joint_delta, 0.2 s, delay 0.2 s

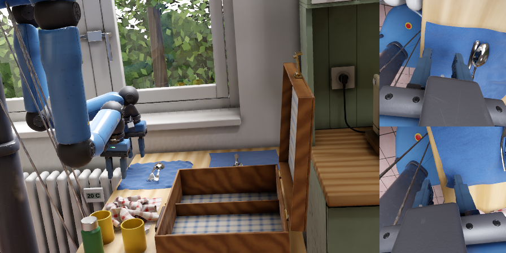R joints -54 -10 110 4 -100 -3, 240 27 47, -6 3 -100, 84 -55 -6, 37. L joints -13 -11 113 0 -102 70, 360 153 58, 0 0 -100, 84 -54 0, 36. Torso joints 770. Base. Camera -185 -1514 659, 41 87 -28, 89 -45 -10

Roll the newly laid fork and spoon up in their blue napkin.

R498513464493524500500 L546467486494537454500 B500500500
